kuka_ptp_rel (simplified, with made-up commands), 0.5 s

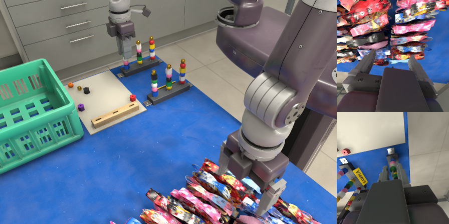R joints 44 18 44 91 0 27 -44, 319 -438 86, 0 0 -100, 0 -100 0, 26. L joints -2 18 30 113 0 19 2, 372 179 107, 0 0 -100, 0 -100 0, 94. Torso joints 769. Base. Camera 650 329 566, -41 -61 -68, -83 56 0

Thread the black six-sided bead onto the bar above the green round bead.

R: PTP_REL {A1 -0.87, A2 -1.01, A3 -0.77, A4 0.18, A5 0.07, A6 1.16, A7 2.79}
L: PTP_REL {A1 0.04, A2 -0.01, A3 0.01, A4 0.01, A5 0.03, A6 -0.02, A7 -0.07}
